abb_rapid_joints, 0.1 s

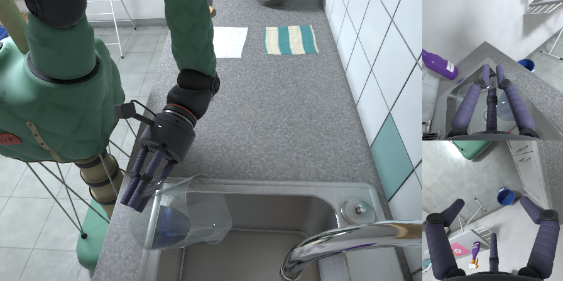R joints -30 34 2 95 -20 61 41, 494 40 280, 0 0 -100, 0 100 0, 102. L joints 63 15 18 122 92 67 6, 419 405 201, 90 -35 -24, -37 -93 -2, 15. Torso joints 350. Camera 634 577 618, -63 -11 -77, -8 99 -8
T_ROB_R: MoveAbsJ [-30.0,34.4,1.6,94.7,-19.8,61.2,41.4], vmax, fine, tool0;
T_ROB_R: g_MoveTo 101.9;
T_ROB_L: MoveAbsJ [62.5,14.8,18.2,121.9,91.9,66.8,5.5], vmax, fine, tool0;
T_ROB_L: g_MoveTo 15.3;
Set_torso [350.1];

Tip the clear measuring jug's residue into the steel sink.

T_ROB_L: MoveAbsJ [62.4,16.1,17.7,120.8,91.3,68.2,9.2], vmax, fine, tool0;
T_ROB_L: g_MoveTo 0.0;
